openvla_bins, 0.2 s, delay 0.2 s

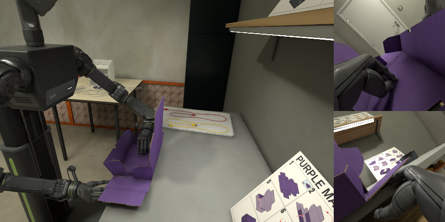R -231 296 753, 91 -6 41, 42 4 -91, 63, tips 12 1 104, 17 76 105, 3 77 105, -11 77 102, -23 77 91. L -127 203 921, -10 99 -7, 16 9 98, 0, tips 12 -41 98, 22 -40 105, 3 -40 103, -10 -42 102, -23 -44 92. Base. Camera 1392, 3 -91 -40

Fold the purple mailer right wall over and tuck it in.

131 110 130 116 132 147 198 128 128 128 128 128 128 128 128 128 128 128 128 128 128 128 128 128 128 128 128 128 0 128 128 128 128 128 128 128 128 128 128 128 128 128 128 128 128 128 128
